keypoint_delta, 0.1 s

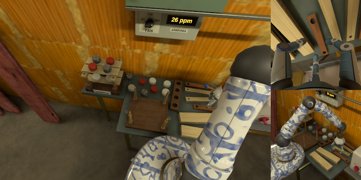R 461 664 365, 0 100 -1, 87 1 49, 61, tips 0 -38 147, 33 19 147, -33 19 147. Base. Head 18 55. Camera 1556, 0 82 57, 100 0 0

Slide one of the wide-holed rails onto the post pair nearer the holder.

R524536497499500512501500488t500500500i500500500m500500500 B500500500
